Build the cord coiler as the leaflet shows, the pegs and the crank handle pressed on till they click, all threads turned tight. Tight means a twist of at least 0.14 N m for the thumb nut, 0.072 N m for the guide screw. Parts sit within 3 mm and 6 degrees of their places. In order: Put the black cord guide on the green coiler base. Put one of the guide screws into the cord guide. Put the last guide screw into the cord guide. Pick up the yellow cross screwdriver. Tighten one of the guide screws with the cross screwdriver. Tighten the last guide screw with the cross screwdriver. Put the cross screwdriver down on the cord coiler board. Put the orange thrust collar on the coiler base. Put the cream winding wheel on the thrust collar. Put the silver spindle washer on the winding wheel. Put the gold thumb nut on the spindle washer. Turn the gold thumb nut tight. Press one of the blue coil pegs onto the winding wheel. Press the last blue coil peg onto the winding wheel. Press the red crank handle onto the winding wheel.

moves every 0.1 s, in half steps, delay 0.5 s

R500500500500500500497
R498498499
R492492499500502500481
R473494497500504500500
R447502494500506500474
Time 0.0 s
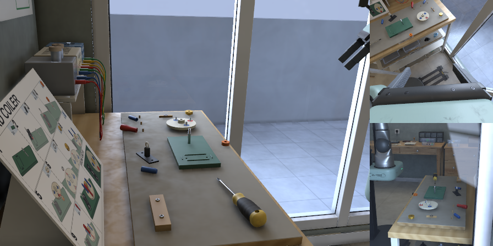C519 R619541517442580516525498597110e635449432

R424512494499510502500
R409522493501512503477
R403528493501514503500
R401528492499514502493
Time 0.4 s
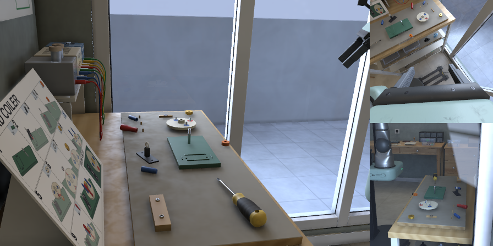C519 R616540517443580517527498596088e635449430

R401528492499514502500
R401528492501514503500
R401528492502514501500
R401528492502512501500
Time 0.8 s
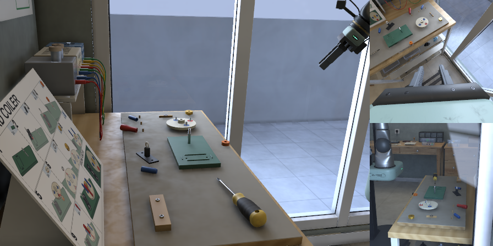C519 R597545516443579522535499594039e634448427

R400528490501512503500
R403526486501514503500
R406528479501514503500
R406528471501514503500
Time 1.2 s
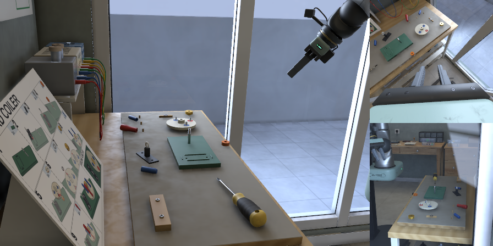C519 R574551514445579528545499589032e630449430

R423524470501512503500
R447518477501510503500
R462512482
R464512481502506501500e460506486
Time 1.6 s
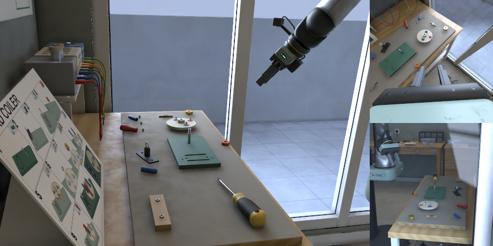C519 R553558511447578534554499584032e622450437

R464512481502508501500e450506474
R459514479501508503500e440510466
R452516479501508503500e437514463
R454514479500508500500e439516461
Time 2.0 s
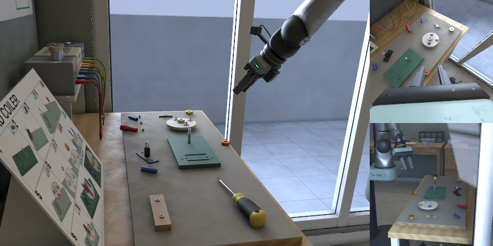C519 R539562505449577538560500580032e615452440

R451516476500508500500e440518459
R437522469502510501500e424528445
R421528459501514503500e410540430
R412530456501514503500e412548426
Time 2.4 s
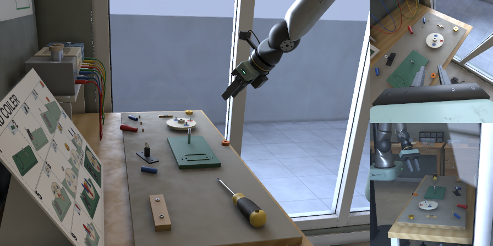C519 R530566501451577542564500577032e603454434

R414530456502514501500
R414532456502516501500
R414532456501516503500
R414532456501514503500e446552472
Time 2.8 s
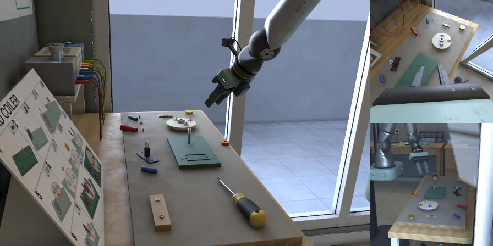C519 R516571494454576546570500571032e587460422

R417534458502512501500e450550484
R427540466502510501500e452550491
R441546475501508503500e457550495
R460538486e467540497
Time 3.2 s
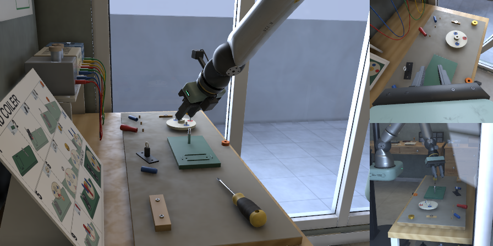C519 R497578484459575551578500562032e571472410

R477526492e480526495
R489514494
hold
hold
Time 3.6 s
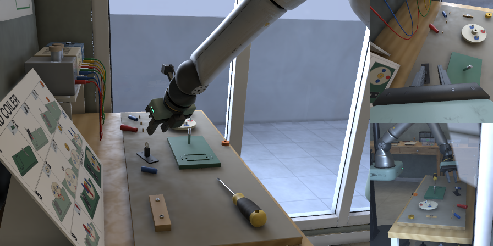C519 R480587477463574556583500555032e560483408

hold
R500506500
R499512502
R499522502
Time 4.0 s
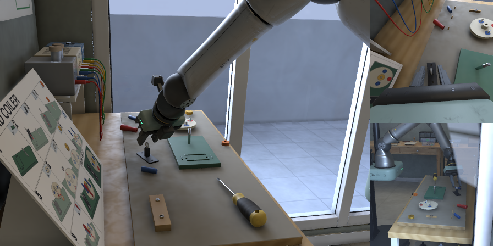C519 R477590475463574556583500555032e557487408

R500530500501498498500
R498530499
R499524502
R500516500
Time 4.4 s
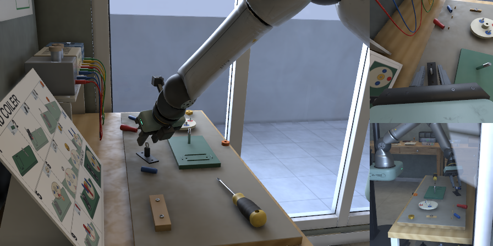C519 R477592475463574556583500555032e557488407

R500508500
R500504500
hold
R500500500
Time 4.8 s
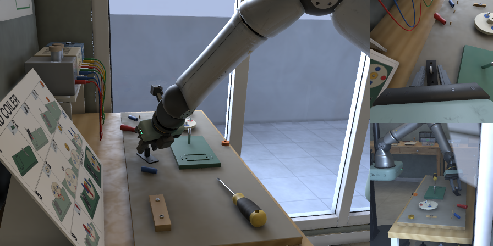C519 R477598476463574555583499556032e554493406

R500500500500500500468
hold
hold
hold
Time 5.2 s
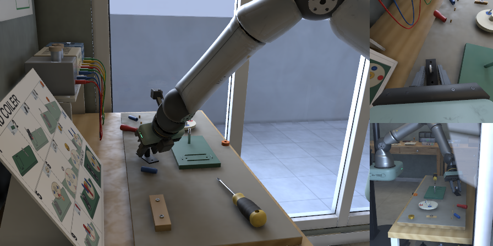C519 R477599475463574556583500556032e553494405

hold
hold
hold
hold
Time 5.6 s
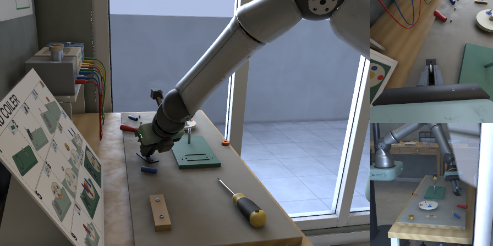C519 R477599475463574556583500556011e553494405

hold
hold
R500490500
R502480501500498500500
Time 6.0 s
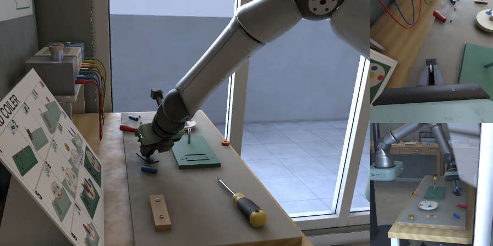C519 R477599475463574556583500556011e553494405

R508474501500492500500
R515472499500486500500
R525480496500478500500
R534490495500470500500
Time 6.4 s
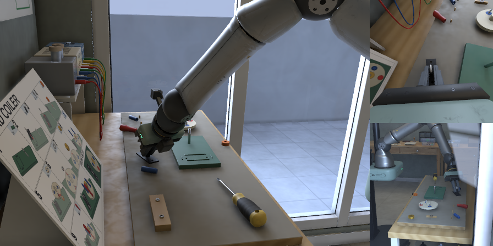C519 R477598475463574556583500556011e554493406

R536496496500466500500
R536496494500466500500
R538498495500466500500
R538498495500466500500
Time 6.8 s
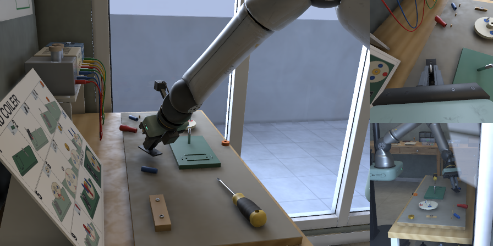C519 R480593475457574551576500565011e558487405

R538498495500466500500
R538498495500466500500
R540498495500466500500
R540498495500466500500
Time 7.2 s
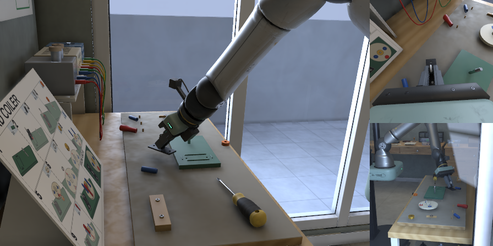C519 R489592474445574538556500583011e560487398

R539496493498466499500
R540496495498466499500
R541496493500466500500
R541498493500466500500
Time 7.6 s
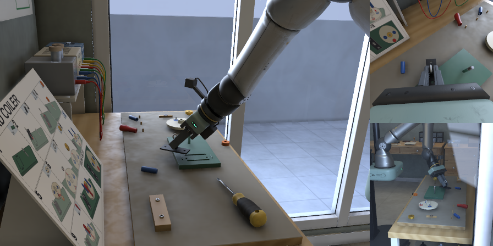C519 R497592473437574522532499595011e560486399

R541498493500468500500
R536498496500470500500
R527498497500476500500
R518500498498486499500
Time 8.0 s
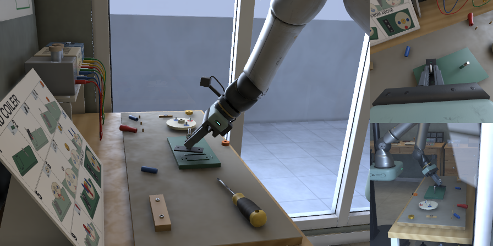C519 R506591471433574505506500600011e561483406

hold
R503500499500498500500
hold
hold
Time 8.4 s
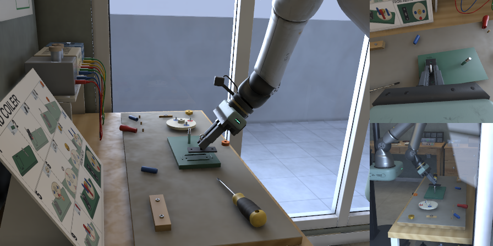C519 R514591470434574490484499599011e560482413

R492500499
R484502498
R478504496500498500500
R476508496
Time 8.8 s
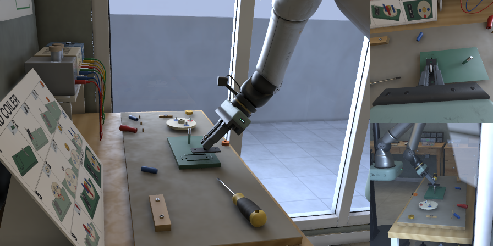C519 R515591469434574488481500598011e560482414

R484512498
R491514501
R496512501e489516496
R498512499
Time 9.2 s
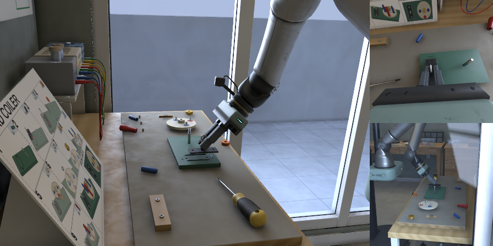C519 R512591469434574487481500598011e560483413

R500510500
R502506501
hold
hold
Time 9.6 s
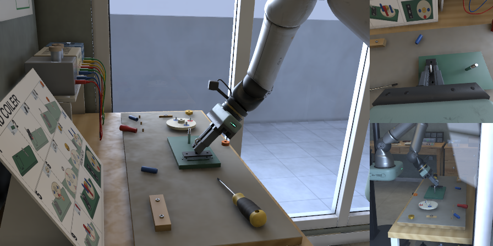C519 R510594469434574487480500598011e557486413

hold
R500502500500500500519
hold
hold
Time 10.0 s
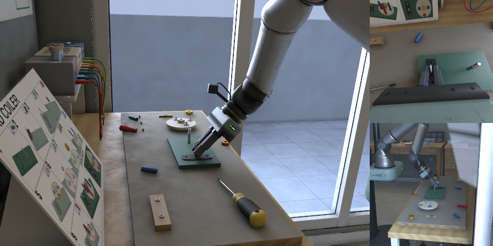C519 R510596469434574487480500598011e556488413

hold
hold
hold
R502488501
R504476501
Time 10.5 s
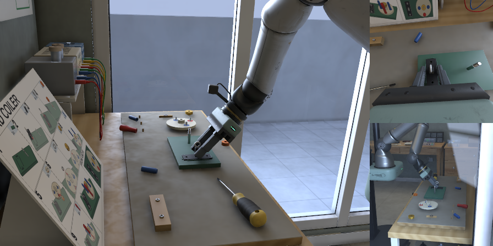C519 R510596469434574487480500598030e556488413

R506458500
R507444498501500498500
R502448484503498492500
R492464468503494486496e533472461
R480488442506492479500e521488446
R470506423508490473497e515500435
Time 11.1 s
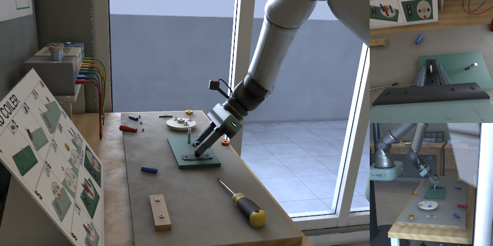C519 R510590469434574487480500598030e560483413

R463514413509488469500e508514431
R463516413510488467500e502526429
R464514411509490469500e497534427
R464514411509490469500e492544427
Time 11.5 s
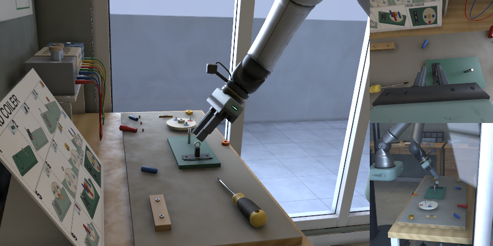C519 R509582461443581487477499597026e567477405

R463514413511488468500e490552433
R465516413511488468497e487558440
R466514416513490471500e487560448
R468512423511490474500e487558459
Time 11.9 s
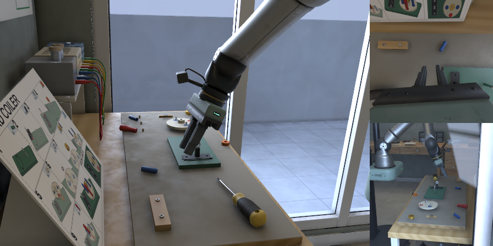C519 R501586442465593489468500595023e568482389

R475508444509492482500
R485504465505496487500
R493502483502498494500
hold
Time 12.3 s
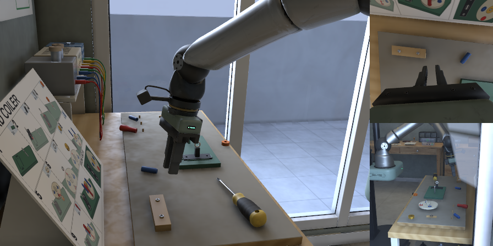C519 R493589422489599496460500592020e565494375

hold
hold
R500506500
R500512500
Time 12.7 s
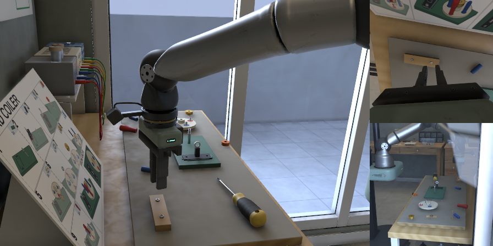C519 R489590414500600501456500590020e563501371

R497522501
R497528501
R500530500
R500526500
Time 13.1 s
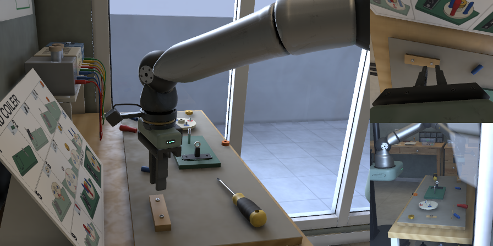C519 R489590413500600500456500590020e563501371

R499518502
R500508500
hold
hold
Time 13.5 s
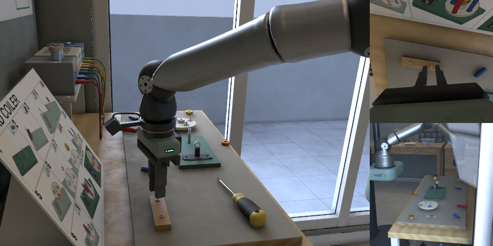C519 R489596414500600500456500590020e562504371

R500500500498500499480
hold
R500500500500500500500
hold
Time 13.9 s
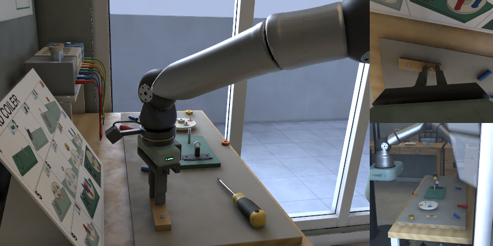C519 R489599414500600500456500590020e561505371

hold
hold
R500496500
R500490500
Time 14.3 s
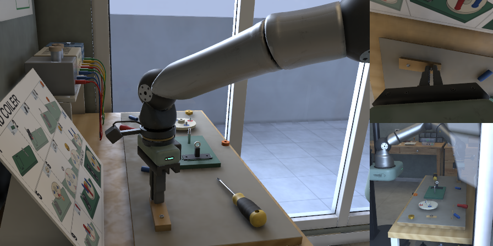C519 R489599414500600500456500590007e561505372

R500484500
R499482502
R501486509
R505492521
R514494545
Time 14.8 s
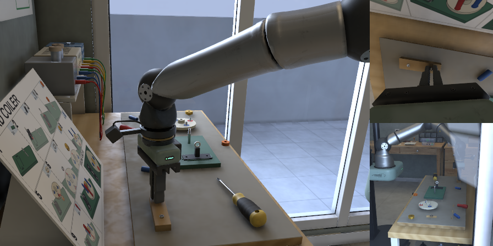C519 R489598414500600500456500590007e561505372

R519494566e490492522
R524494581
R525496590
R526496592
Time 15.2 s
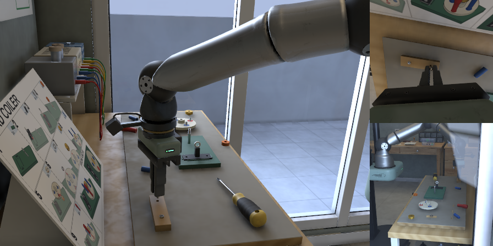C519 R489595416500600500456500590007e561503373

R527498590
R525496590e482496545
R525496592e481500546
R524498587e482500549
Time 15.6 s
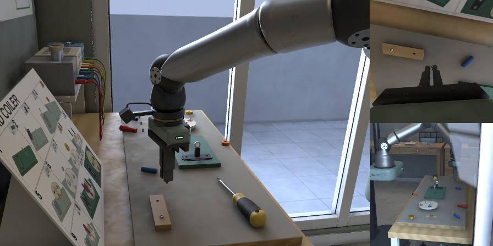C519 R494593433500600500456500590007e559500380

R523496578e485498548
R518496557e489498536
R511498536e492502523
R505500517
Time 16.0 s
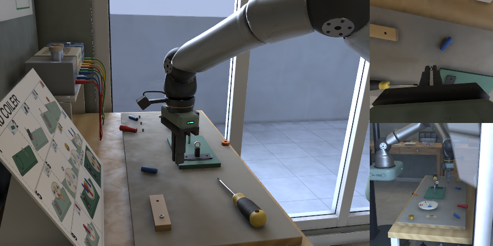C519 R500593454500600500456500590007e555499391

hold
R500500500
hold
hold
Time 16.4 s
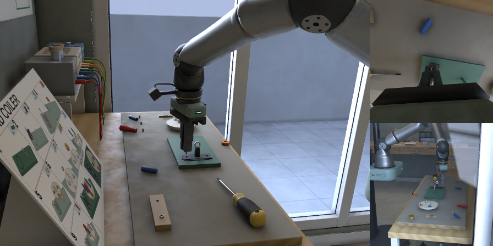C519 R504592467500600500456500590007e552498399

R500504500
R500508500
R499514502
R499516502
R500516500
R500514500
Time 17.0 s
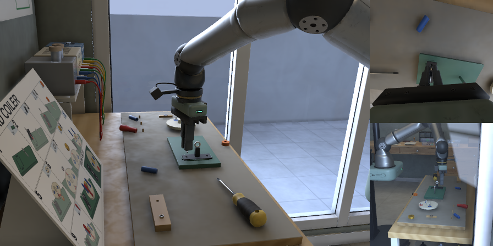C519 R504592468500600500456500590007e552499399

R500510500
R500506500
hold
hold
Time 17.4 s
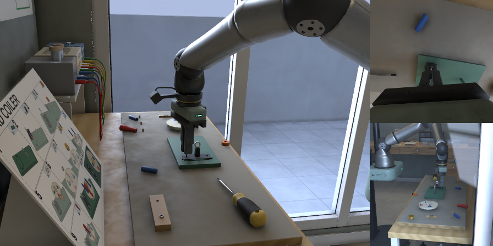C519 R504596468500600500456500590007e551500400

R500502500500536500500
R500502500500574500500
R500502500500586500500e492526482
R500502500500586500500
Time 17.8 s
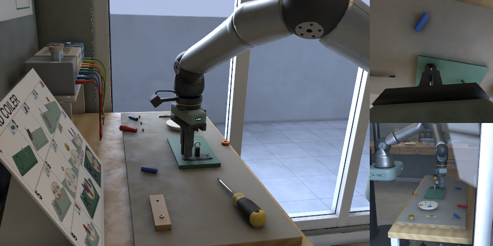C519 R504597468500600500456500590007e551501400

R500502500500586500500
R500502500500580500500
R500502500500550500500
Re498510495
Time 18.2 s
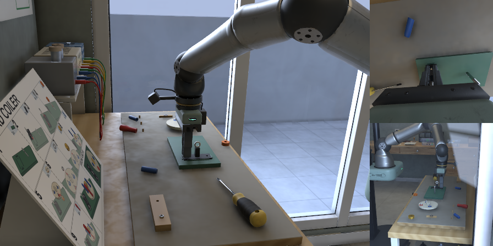C519 R504597468500600500499500600007e550504398

hold
hold
R500502500501500498513
hold
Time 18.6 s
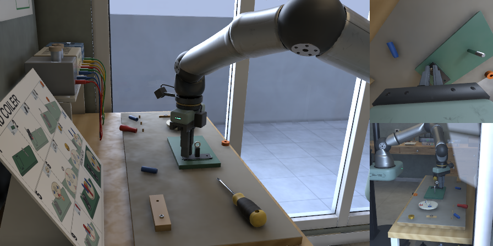C519 R504597468499600500550501586007e549507395

hold
hold
hold
hold
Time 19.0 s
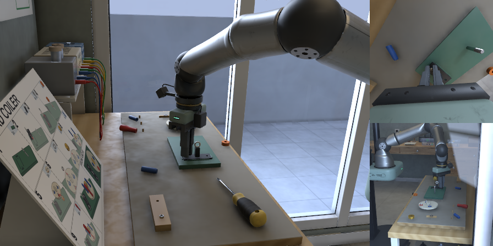C519 R504597468500600500552500586020e548508395

R500492500
R499482496500498500500
R497474480500494500500
R494474464500486500500
R489482441500478500500
R486490421500472500500e526486452
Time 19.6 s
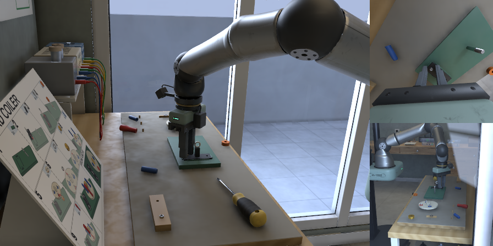C519 R504597468500600500551500586020e549508395

R484496407500468500500e528492446
R484498407500466500500e529492449
R484498407500466500500e528494453
R484498407498466499500
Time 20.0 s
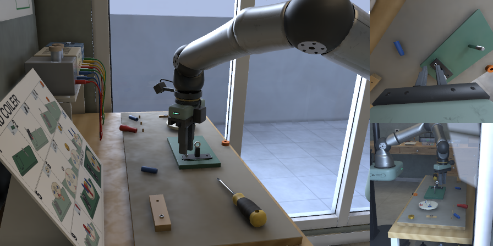C519 R503592462500600500545500590020e552504390

R484500407498468499500
R484500407500468500500
R482498407500466500500
R482498409500466500500e525502465
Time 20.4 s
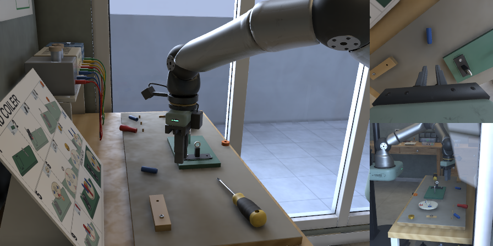C519 R499591442500600500521500598020e559502378

R485498412500468500500e522506468
R487500419500472500500e520504473
R489498441500480500500e512502483
R492500463500486500500e508502490
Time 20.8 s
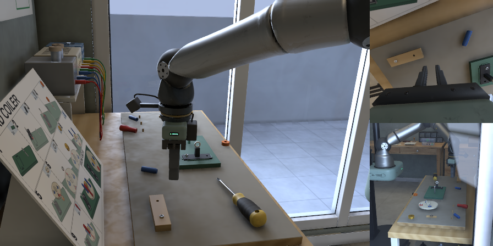C519 R496590421500600500495500600020e565500370

R498500482e503500497
Re501500498
R500500500
hold
